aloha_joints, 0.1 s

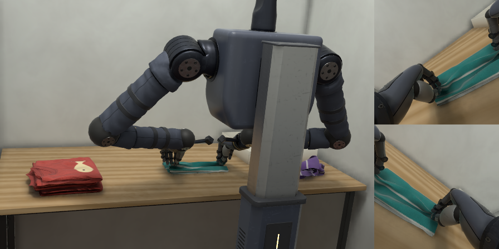R joints 17 36 -68 115 -26 -65 80, 443 -83 36, 34 8 -94, 94 6 34, 0, tips 14 37 125, 20 51 126, 4 51 126, -12 47 121, -27 49 109. L joints 23 41 -77 117 -27 -70 90, 434 111 36, 34 -5 -94, -94 0 -34, 0, tips 16 -43 122, 20 -57 125, 4 -56 124, -13 -53 121, -27 -55 109. Torso joints 760. Base. Camera -1134 630 610, 91 -32 -24, -32 -95 7
[0.403, 0.716, -1.351, 2.040, -0.466, -1.223, 1.566, 0.00, 0.016, -0.043, 0.122, 0.020, -0.057, 0.125, 0.004, -0.056, 0.124, -0.013, -0.053, 0.121, -0.027, -0.055, 0.109, 0.292, 0.622, -1.187, 1.999, -0.456, -1.131, 1.388, 0.00, 0.014, 0.037, 0.125, 0.020, 0.051, 0.126, 0.004, 0.051, 0.126, -0.012, 0.047, 0.121, -0.027, 0.049, 0.109, 0.760, 0.000, 0.000, 0.000]

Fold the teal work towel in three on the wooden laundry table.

[0.359, 0.715, -1.367, 2.024, -0.591, -1.214, 1.624, 0.00, 0.016, -0.047, 0.120, 0.020, -0.051, 0.123, 0.004, -0.054, 0.123, -0.013, -0.053, 0.121, -0.027, -0.055, 0.109, 0.246, 0.625, -1.195, 1.984, -0.584, -1.100, 1.452, 0.00, 0.017, 0.054, 0.119, 0.020, 0.043, 0.123, 0.004, 0.048, 0.124, -0.012, 0.047, 0.121, -0.027, 0.050, 0.109, 0.760, 0.000, 0.000, 0.000]
